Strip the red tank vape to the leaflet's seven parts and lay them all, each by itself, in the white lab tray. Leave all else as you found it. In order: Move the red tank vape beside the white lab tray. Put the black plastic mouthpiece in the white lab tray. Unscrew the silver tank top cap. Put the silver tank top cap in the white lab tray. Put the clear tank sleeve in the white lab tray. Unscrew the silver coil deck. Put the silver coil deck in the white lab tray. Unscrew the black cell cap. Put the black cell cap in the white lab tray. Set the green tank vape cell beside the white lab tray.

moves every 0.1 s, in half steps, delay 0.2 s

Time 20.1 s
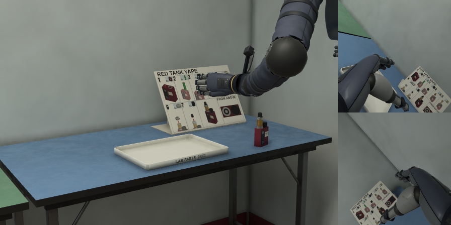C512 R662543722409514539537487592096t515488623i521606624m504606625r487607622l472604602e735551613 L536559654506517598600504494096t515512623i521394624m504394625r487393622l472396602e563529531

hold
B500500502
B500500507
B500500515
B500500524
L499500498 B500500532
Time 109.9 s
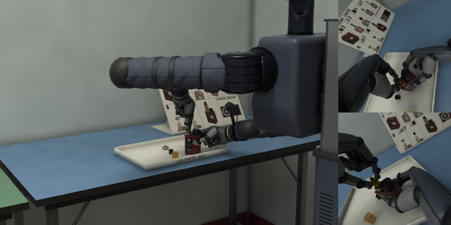C512 R519621686409542498498500600023t516527624i524565626m506566625r490543556l478542551e639603687 L514606685500600500486500401003t514466624i516440625m507456563r490459557l478459551e465545596

L500500500500402500500r499498499l500499500
L498500501500398500500
L498500501500396500500e547510577
L501500502498396501500
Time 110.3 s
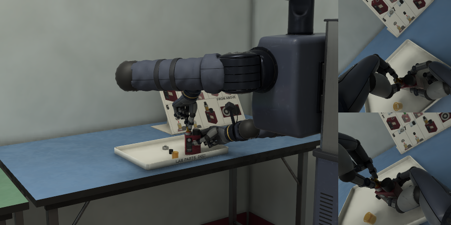C512 R519621686409542498498500600023t516527624i524565626m506566625r490543556l478542551e639603687 L514606685501600500552500415003t515466624i516440625m507455563r490458556l478458551e470549606

L500500500498398501500e561514578
L502500499498406501500e555486567
L502500499498420501500e549462557
L500498500498452501500e532466535
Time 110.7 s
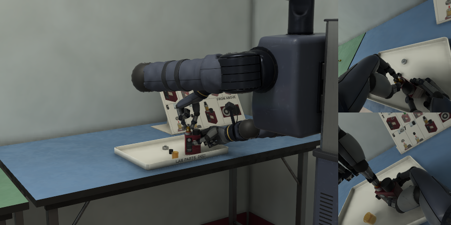C512 R520622686409542498498500600023t516527624i524565626m506566625r490543556l478542551e639603687 L514606686500600501596500471003t515466624i516441625m507455563r490457556l478458551e481550621

hold
hold
hold
hold
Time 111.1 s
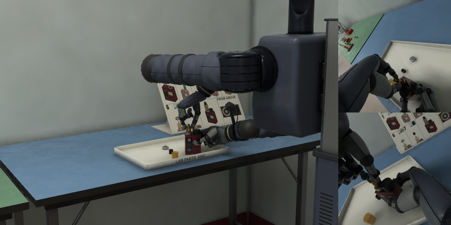C512 R520621686409542498498500600023t516527624i524565626m506566625r490543556l478542551e639603687 L514606686500600500600500492003t515466624i516441625m507455563r490457556l478458551e486545625

hold
Rt503531488m499488496 Lt502492498i501507498e501490502
Lt500499500i500501500
L500500500500504500500t500502500i500498500e501484502
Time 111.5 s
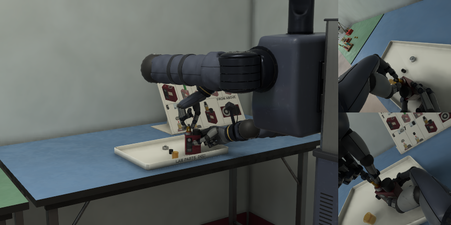C512 R520622686409542498498500600023t516527624i524565626m506566625r490543556l478542551e639603687 L514606686500600500600500492004t515467624i516441625m507455563r490457556l478458551e486545625

L500500500500512500500t500502500i500497500e494480497
L499500498500540500500t500503500i500497500
L499500498500570500500e460476459
L499500498500590500500
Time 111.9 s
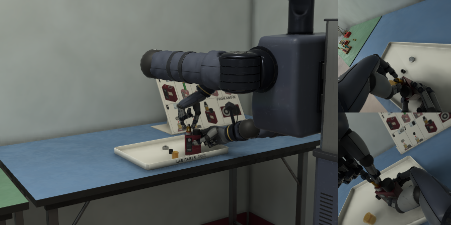C512 R520622686409542498498500600023t515527624i524565626m506566625r490543556l478542551e639603687 L514606686500600500598500479008t515469624i516438625m507455563r490457556l478458551e484541624

L502500499500600500500i499498500m500501505r500502504l501502502
L502498499500606500500t500501500m500501504r500501504l500501503
L500498500502608499500m499501508r500502507l501502506
L499500498501604497500l500500504
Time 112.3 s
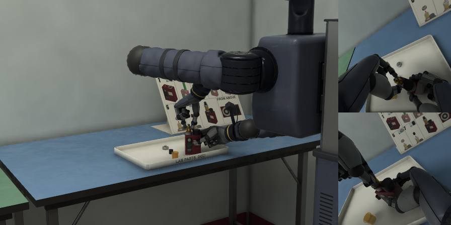C512 R520621686409542498498500600023t515527624i524565626m506566625r490543556l478542551e639603687 L514606686499600500560500420010t514471624i515435625m507456566r490459559l478460553e473538610

L499500498499598498500m500500504r500500504l500501502e471486443
L500500500500586500500m500500502r500500502l500500502
L499498503502574499500m500500502r500500502
L499500503501566497500m500500502r500500502
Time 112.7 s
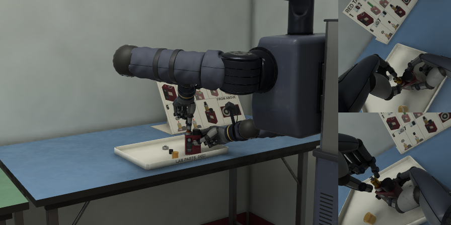C512 R520621686409542498498500600023t515527624i524565626m506566625r490543556l478542551e639603687 L514606685499600499501499400011t514471624i515434625m506457571r490459564l478460557e467536600

L498498501501564497500m500500502l501500501
L498498501502562499500m500499502r500500501
Re499500498 L499498503502562499500e498560501
L501500502500568500500t501501500l500501501e504590507
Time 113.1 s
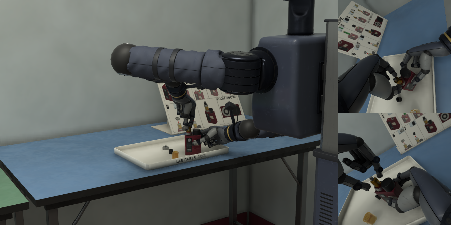C512 R520621686409542498498500600023t515527624i524565626m506566625r490543556l478542551e639603687 L514606685500600500449500414011t514471624i515434625m506457573r490459566l479460559e466537597

L499502498500582500500e518596527
L499502498500594500500
L500502500500602500500
L503500501501606502500
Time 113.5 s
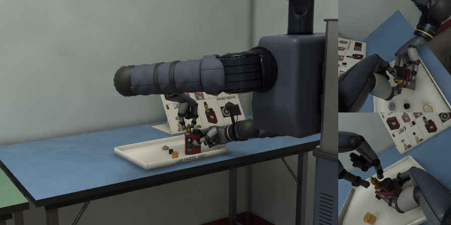C512 R520621686409542499498500600023t515527624i524565626m506566625r490543556l478542551e639603687 L513606685500600500415500448012t515472624i515434625m506456574r490460566l478461560e467551599

L503500501501598502500
L501500502498582501500
L500498500498548501500
L500498500499518503500
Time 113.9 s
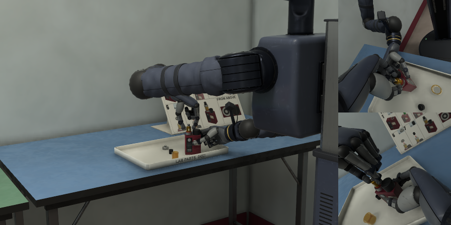C512 R520621686409542498498500600023t515527624i524565626m506566625r490543556l478542551e639604687 L514606686501600500403501524012t515472624i515434625m506456574r490460566l478461560e480556618

L497500499
hold
Lt500497500i501505500
Lt500496500
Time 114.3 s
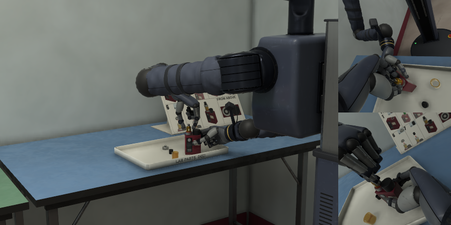C512 R520621686409542498498500600023t515527624i524565626m506566625r490543556l478542551e639604687 L514606685501600500405501531012t515472624i515434625m506456574r490460566l478461560e482555620

Li501505500
Lt499496500i500505500
Lt500497500i500501500
Lt500497500
Li501506498
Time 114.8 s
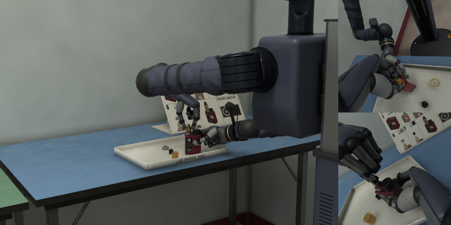C512 R520621686409542498498500600023t515527624i524565626m506566625r490543556l478542551e639604687 L514606685500600500405500531005t515468624i516439626m506456574r490460566l478461560e482555620

Lt501492497i502512496m500500497r500500498l501499498
L500500500500496500500t501486495i502518494r500500497
L500500500500482500500m500500497l501499497e486496485
L498498501500466500500t501486495i503516494m500500497r500500497l501500497
L497500499500444500500m500500497r500500497
L497500499500426500500m500500497l500500498e454502437
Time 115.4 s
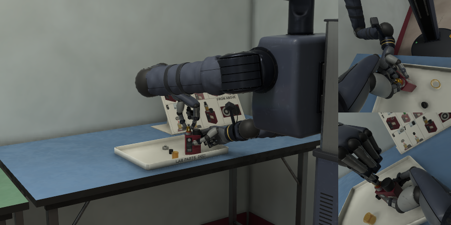C512 R520621686409542498498500600023t515527624i524565626m506566625r490543556l478542551e639603687 L514606686500600500403500523003t514467624i516441625m506456571r490460563l479460557e479555617

L497500499502410499500t503486496m500500497r500500497l500500498
L497500499502402499500
L499500498500404500500i502515495m500500497r500499497l500499498e461478433
L500498500500408500500
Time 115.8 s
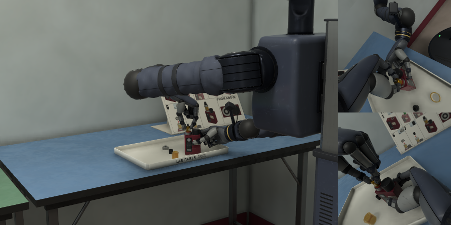C512 R519621686409542498498500600023t516527624i524565626m506566625r490543556l478542551e639603687 L514606686500600500406500467003t514467624i517442625m507456567r490460560l479460554e469555603

L500498500502414499500t504485495m500500497r500499498l500499498
L499500498502420499500
L499500498500422500500m500499498r500499498l500499499e495492487
L500500500500422500500
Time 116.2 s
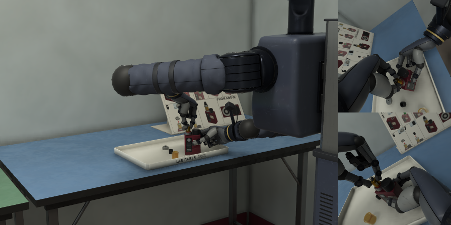C512 R519621686409542498498500600023t516527624i524565626m506566625r490543556l478542551e639603687 L514606686500600499439500421003t514467624i517442626m507456565r490459558l478459552e465549596

L500500500500418500500
L500500500501414502500
L498500501501404502500e520508546
L498500501500398500500
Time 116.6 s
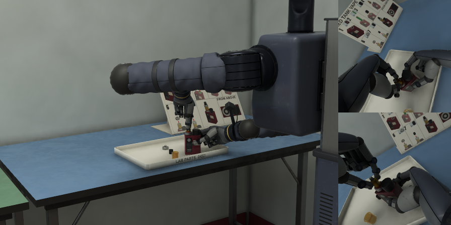C512 R519621686409542498498500600023t515527624i524565626m506566625r490543556l478542551e639603686 L514606685500600500492500400004t515467624i517441626m507455563r490458556l478458551e465549595

L499500503500396500500
L498500501498396501500e553518580
L500500500498396501500
L502500499498402501500e556490572
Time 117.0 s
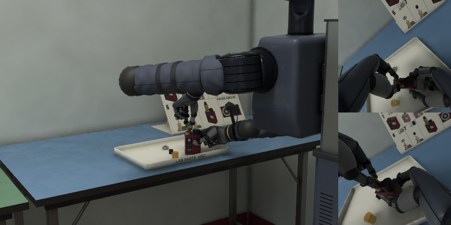C512 R519621686409542498498500600023t515527624i524565626m506566625r490543556l478542551e639604687 L514606686501600501560500420004t515467624i517442626m507455563r490458556l478458551e471553607

L502500499498412501500e553458567
L499500498498434501500e540452549
L499498498500466500500t505485495r500499499
hold
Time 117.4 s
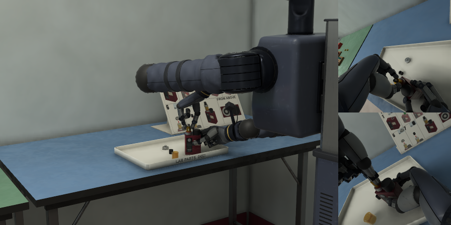C512 R520621686409542498498500600023t515527624i524565626m506566625r490543556l478542551e639603687 L514606686500600500599500484004t515467624i517442626m507455563r490458556l478458551e485548624

hold
L500500500
Rm500487494 Lt501491497i500508497e501492502
Lt500499500i500501500
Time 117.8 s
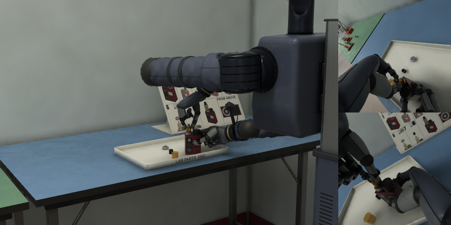C512 R520621686409542498498500600023t515527624i524565626m506566625r490543556l478542551e639603687 L513606685500600501600500493004t516467624i517442626m507455563r490457556l478458551e485548625

L500500500500502500500t500501500i500499500e502482503
L500500500500506500500t500503500i500497500e497478499
L502500499499522498500t500503500i500496500e491478492
L500500500499552498500t500504500i500494500m500500502r500501502l500501501
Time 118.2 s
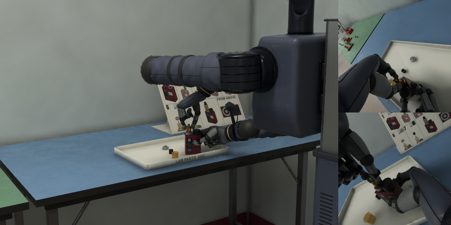C512 R520622686409542498498500600023t515527624i524565626m507566625r490543556l478542551e639603687 L514606686500600501600500492006t516469624i516441626m507455563r490457556l478458551e485546625

L497498499500580500500t499502500i499495499m500502504r500502504
L498500497500596500500m500501508r500503504l501502505
L500498500500604500500i499499500m500501504r500501506l501501504
L500500500500608500500m500500502r500500504
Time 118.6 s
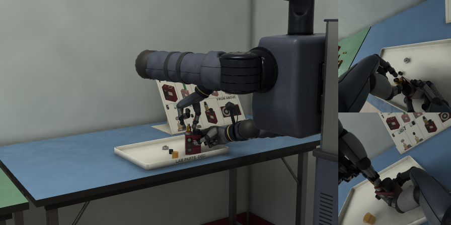C512 R520622686409542498498500600023t515527624i524565626m507566625r490543556l478542551e639604687 L514606686500600500591500459012t516472624i516435626m507455565r490458557l478459552e480541620

L500500500502606499500m500500502r500500503l500500502e452488421
L499500498502602499500r500500502
L501498497502596499500r500500502l500500502
L500500500502582499500m499500502r500500502
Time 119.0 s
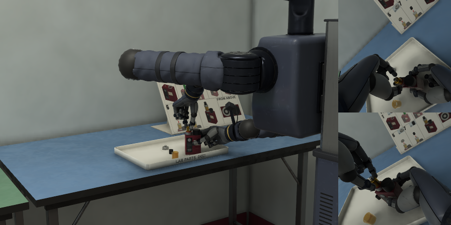C512 R520621686409542498498500600023t515527624i524565626m507566625r490543556l478542551e639603687 L514606686500600499528499404012t515473624i515434626m507456570r490460563l479460557e467538601

L499498503502570499500m499500502r500500502l500500502
L498500501501564497500m500500502
L497498502499564498500m500500502
L498500501500564500500
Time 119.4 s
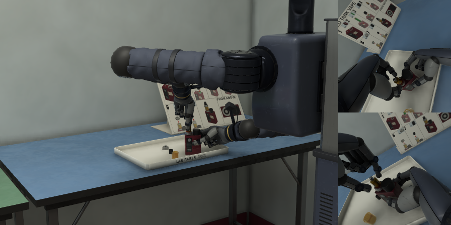C512 R520621686409542498498500600023t515527624i524565626m507566625r490543556l478542551e639603686 L514606685499600500470499404012t515473624i515434626m506457572r490460566l478460559e465537597

L501500502502566499500e502562503
Re499504503 L501500502502576499500e510590517
L499502498500590500500
L499502498500600500500
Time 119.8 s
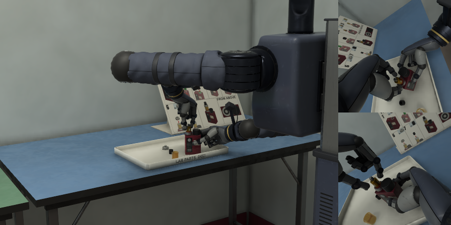C512 R520621686409542498498500600023t515527624i524565626m507566625r490543556l478542551e639603687 L514606686500600500430500429012t515473624i515434626m506457574r490460566l478460559e466548598

L501498502500606500500
L503500501500602500500
L502500499501592502500
L500500500499566503500
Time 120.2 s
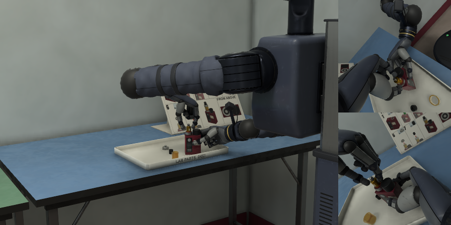C512 R520622686409542498498500600023t515527624i524565626m507566625r490543556l478542551e639603687 L513606686501600500401501484012t515472624i515434626m506457574r490460566l478460559e473554609

L498500501499532503500
L498500501499510503500
L497500499
hold
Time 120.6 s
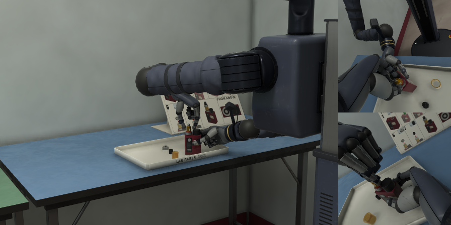C512 R520622686409542498498500600023t515527624i524565626m507566625r490543556l478542551e639603687 L514606686501600500405501532012t515472624i515434626m506457574r490460566l478460559e482554620

Rt505531488 Lt500496500i500506500e498490501
hold
Lt500496500i500506500
Lt500496500i501507499
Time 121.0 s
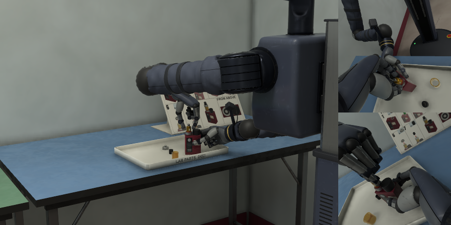C512 R520622686409542498498500600023t516527624i524565626m507566625r490543556l478542551e639604687 L514606686500600500405500533009t515471624i515436626m506457574r490460566l478460559e482553620

Li500501499
Lt500501500i500503499
Lt500495499i501508498m500500499r500500499
L502500499500498500500t501489497i502514496m500500497r500500497l501500498
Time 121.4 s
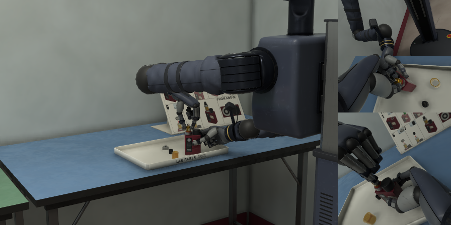C512 R520622686409542498498500600023t516527624i524565626m507566625r490543556l478542551e639604687 L514606686500600500405500532005t515468624i515439626m506456574r490460566l478460559e482553620

L502500499500490500500t501485495i503517494
L499500498500474500500m500500497r500500497l501500497
L497500499500454500500t502484495i503516494m500500497r500500497
L497500499500434500500m500500497l500500498
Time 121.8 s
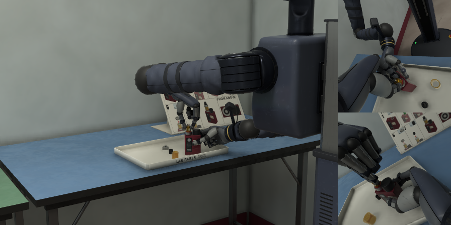C512 R520622686409542498498500600023t516527624i524565626m507566625r490543556l478542551e639604687 L514606685500600500403500524003t514467624i516442625m506456571r491460563l479460557e480553618

L499500498500418500500m500500497r500500497l500500498e452498433
L500500500501404502500
L500500500502402499500t505485495m500500497r500500497l500499498
L499498498502408499500e466466441
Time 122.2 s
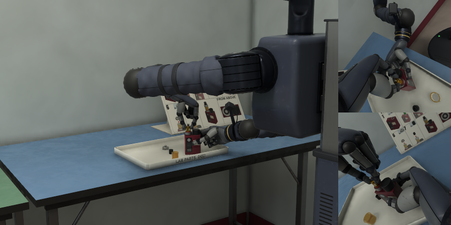C512 R519621686409542498498500600023t516527624i524565626m507566625r490543556l478542551e639603687 L514606685499600499403499477003t513467624i517442626m506456568r491460560l479460555e473554609

L499498498502416499500m500500497r499499498l500499498
L500500500502422499500e485450474
Re501502502 L502500499502426499500m500499498l500499498e492474482
L499500498500426500500m500499498r500499499e497500490
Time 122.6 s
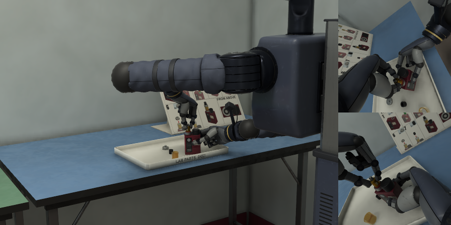C512 R519622686409542498498500600023t516527624i524565626m507566625r490543556l478542551e639603687 L514606685500600500437500423003t514467624i517441626m506456565r490459558l479459553e466548597

L499500498500424500500
L500500500500422500500
L500500500500416500500t505485495r500499499
L500500500500404500500
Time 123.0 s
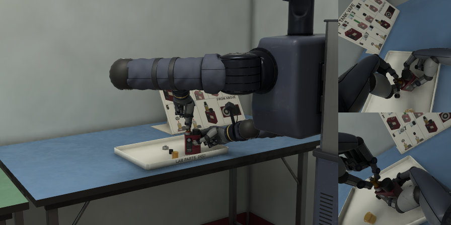C512 R519621686409542498498500600023t516527624i524565626m507566625r490543556l478542551e639604687 L514606685500600500493500400004t514467624i517441626m506455563r490458557l478458551e465546596

L500500500500398500500e533510564
L501500502498396501500
L501500502498396501500
L501500502498396501500
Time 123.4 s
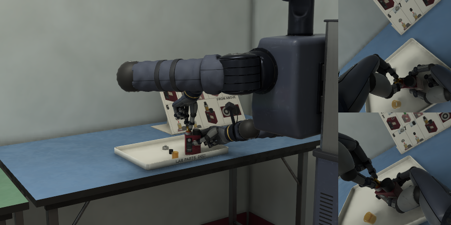C512 R520622686409542498498500600023t516527624i524565626m507566625r490543556l478542551e639604687 L514606685501600500561500420004t516467624i517442626m506455563r490458556l478458551e471549608

L502500499498402501500e557498571
L502500499498412501500e552466562
L502500499498436501500e541460546
L502500499498468501500
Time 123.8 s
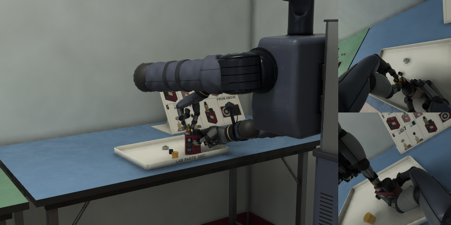C512 R520622686409542498498500600023t516527624i524565626m507566625r490543556l478542551e639603687 L514606686500600501598500479004t516467624i517442626m506455563r490458556l478458551e483549622

hold
hold
hold
hold
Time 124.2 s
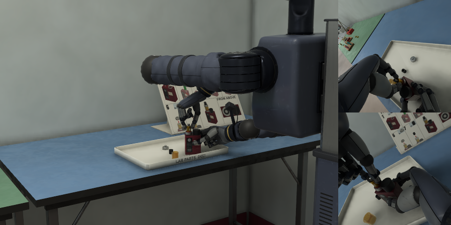C512 R520622686409542498498500600023t516527624i524565626m507566625r490543556l478542551e639603687 L514606685499600500600501493004t516467624i517441626m506455563r490458556l478458551e486546625

Lt503488496i501512496r500499500e501490502
L500500500500502500500t501496499i500504499r500499500e501482502
L500498500500504500500t500501500i500499500r500501500e496476498
L500500500500512500500t500502500i500498500r500501500e495480496
L499500498500540500500t500503500i500497500
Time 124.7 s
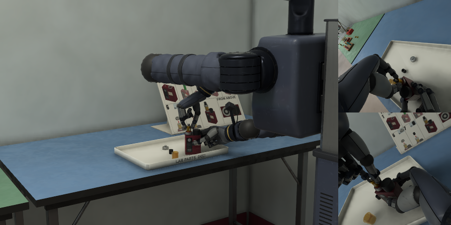C512 R520622686409542498498500600023t516527624i524565626m507566625r490543556l478542551e639603687 L514606686499600500600501492005t516468624i516441626m506455563r490457556l478458551e486543625

L499500498499570498500t500504500i500496500
L499500498499590498500t500504500i500495500m500501505r500500503l500501504
L499498498500602500500t500502500i499497499m500501504r500501503l500501503
L500498500502606499500m500501508r500501507l501502506
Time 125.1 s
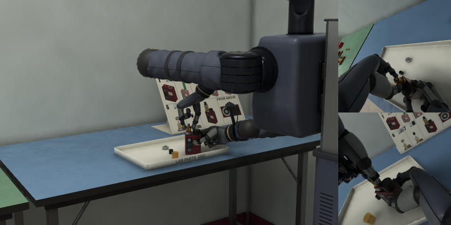C512 R520622686409542498498500600023t516527624i524565626m507566625r490543556l478542551e639603687 L514606686500600500594500465009t516471624i516438626m506455563r490458556l478458551e481541621

L500498500502606499500i499500500m500500504l500501503e448488419
L499500498502604499500m500499504l500500503
L501500497502600499500m500500502r500500502l500500502
L500500500502588499500m500500502r500500502e481484460
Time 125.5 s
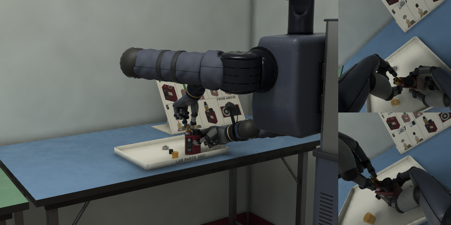C512 R520622686409542498498500600023t516527624i524565626m507566625r490543556l478542551e639603687 L514606685500600499544499410012t516473624i515434625m506457570r490459562l479460556e470538606

L498498501502574499500m500500502
L499498503502566499500m500500502r500500502l500500501
Rt503531488m499488496 L498500501499564498500
L498498501500564500500e499534498
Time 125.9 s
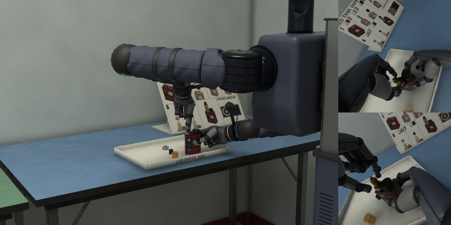C512 R519621686409542498498500600023t516527624i524565626m507566625r490543556l478542551e639602687 L514606685499600500480500402012t516473624i515434626m507456572r490459565l478460558e466535597

Re499508503 L501498502502564499500m500500501e498568501
L501500502500570500500e505590509
L498498501500584500500e521588532
L501504497500596500500
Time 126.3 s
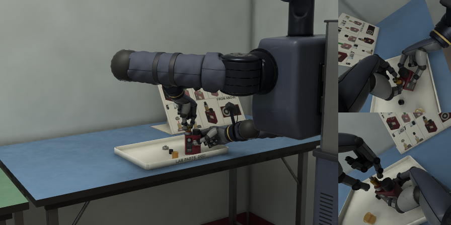C512 R520621686409542498498500600023t515527624i524565626m506566625r490543556l478542551e639603687 L514606686500600500434500425012t516473624i515434626m507457574r490459566l478460559e466546598

L500502500500604500500
L501500502500604500500
L503500501500596500500
L500500500501580502500
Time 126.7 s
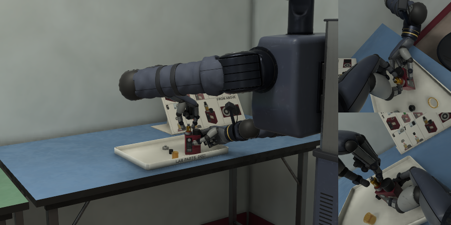C512 R520621686409542499498500600023t515527624i524565626m506566625r490543556l478542551e639603687 L513606685500600500401500486012t516473624i515434626m507457574r490459566l478460559e475556611

L500498500499546503500
hold
L497500499499502503500
hold
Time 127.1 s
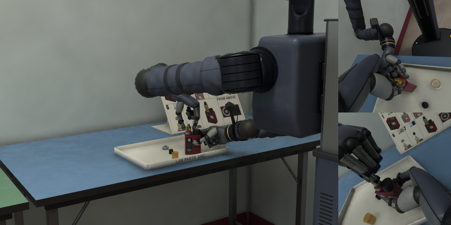C512 R520621686409542498498500600023t515527624i524565626m506566625r490543556l478542551e639603687 L514606685501600500405501532012t516473624i515434626m507457574r490459566l478460559e482555620

L500500500
Lt499496500i500506500
hold
Lt500496500i501506500
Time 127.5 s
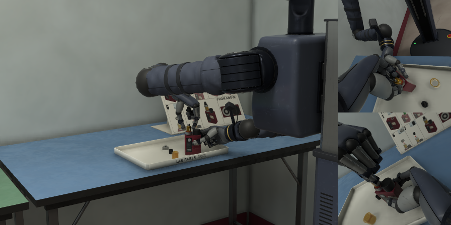C512 R520621686409542498498500600023t515527624i524565626m506566625r490543556l478542551e639603687 L514606685500600500405500532012t516473624i515434626m507457574r490459566l478460559e482555620

Lt500496500i501505500
Lt500496500i500501499
L500500500t500501500i500503499
Lt500495498i501509497m500500499r500500499
Lt501489496i502515495m500500497r500500497l501500498
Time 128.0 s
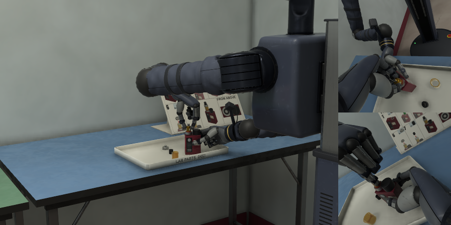C512 R520622686409542498498500600023t515527624i524565626m506566625r490543556l478542551e639603687 L514606685500600500405500532005t515468625i515439626m507456574r490459566l478460559e482555620

L500500500500496500500t501485495i503518494
L500498500500480500500m500500497r500500497l501499497e486496487
L500498500500462500500m500500497r500500497
L497498499500442500500t502485495m500500497l500500498
